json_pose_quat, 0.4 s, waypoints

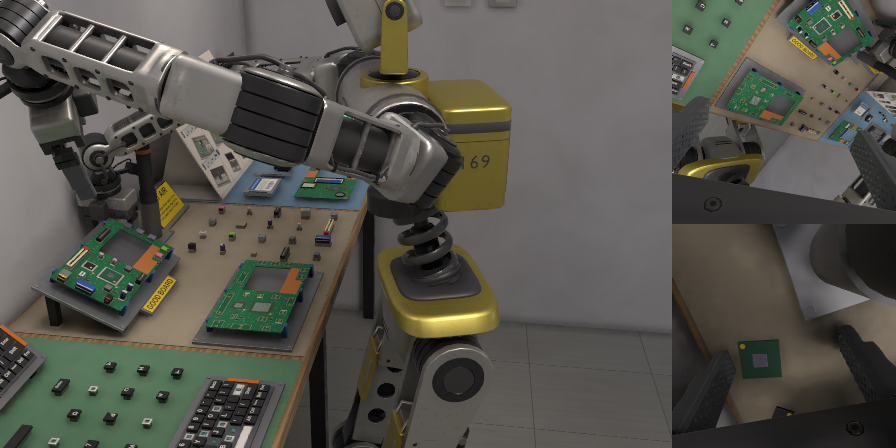R 546 -372 863, -5 -12 -99, -92 39 0, 80. L 474 180 1243, -9 -54 -83, 16 -83 53, 110. Base. Camera 263 1163 1569, -10 -91 -41, -99 12 -2
{"right": {"position": [0.546, -0.372, 0.863], "rotation": [0.054, 0.550, -0.833, 0.036], "gripper": 0.080}, "left": {"position": [0.474, 0.180, 1.243], "rotation": [0.280, 0.955, 0.066, -0.068], "gripper": 0.110}, "base": [0.000, 0.000, 0.000]}

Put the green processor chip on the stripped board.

{"right": {"position": [0.546, -0.372, 0.862], "rotation": [0.055, 0.550, -0.833, 0.036], "gripper": 0.075}}
